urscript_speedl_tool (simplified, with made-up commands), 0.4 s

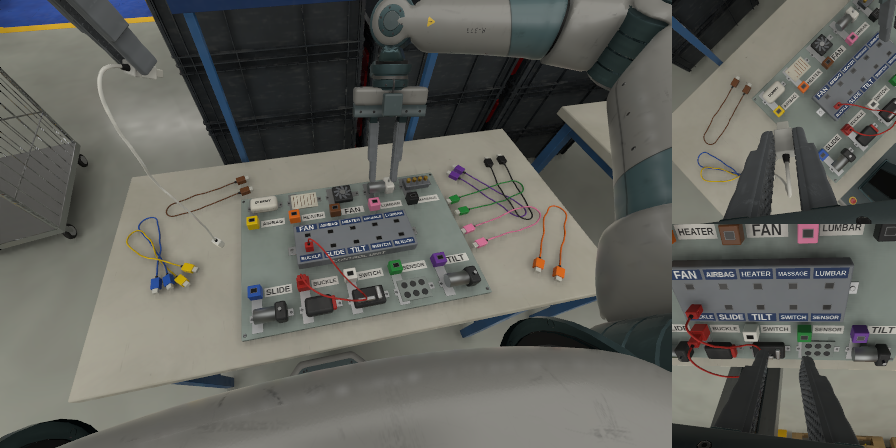R 99 427 395, 1 88 -47, 100 0 2, 33. L -235 160 331, 14 95 27, 90 0 -44, 19. Base. Head -11 57. Camera 644, 0 84 54, 100 0 0

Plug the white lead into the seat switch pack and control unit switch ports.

right: speedl(in_tool([0.000, -0.049, 0.002, 0.00, 0.00, 0.00]), a=5)
right: rq_move(184)
left: speedl(in_tool([0.087, 0.037, -0.067, 0.04, -0.21, -0.17]), a=5)
left: rq_move(255)
set_base([0.000, 0.000, 0.000])
set_head([0.00, 0.00])
